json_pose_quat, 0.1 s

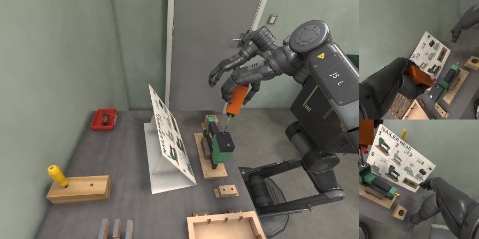R 449 -126 318, 0 0 -100, 99 10 0, 96, tips 15 -12 123, 21 105 125, 4 107 126, -13 107 122, -28 104 102. L 470 87 388, 0 1 -100, -94 33 1, 36, tips 12 -23 124, 21 -73 125, 4 -74 126, -12 -65 122, -28 -68 109. Base. Camera 678 519 675, -5 -74 -67, -100 -1 8
{"right": {"position": [0.449, -0.126, 0.318], "rotation": [0.001, -0.670, -0.742, -0.001], "gripper": 0.096, "thumb": [0.015, -0.012, 0.123], "index": [0.021, 0.105, 0.125], "middle": [0.004, 0.107, 0.126], "ring": [-0.013, 0.107, 0.122], "little": [-0.028, 0.104, 0.102]}, "left": {"position": [0.470, 0.087, 0.388], "rotation": [0.001, -0.577, 0.817, 0.005], "gripper": 0.036, "thumb": [0.012, -0.023, 0.124], "index": [0.021, -0.073, 0.125], "middle": [0.004, -0.074, 0.126], "ring": [-0.012, -0.065, 0.122], "little": [-0.028, -0.068, 0.109]}, "base": [0.000, 0.000, 0.000]}

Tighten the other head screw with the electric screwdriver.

{"right": {"position": [0.450, -0.126, 0.318], "thumb": [0.015, -0.012, 0.124], "index": [0.021, 0.106, 0.124]}, "left": {"position": [0.469, 0.088, 0.383], "rotation": [-0.001, -0.576, 0.817, 0.008], "gripper": 0.020, "thumb": [0.018, -0.063, 0.108], "index": [0.020, -0.047, 0.117], "middle": [0.004, -0.058, 0.121]}}
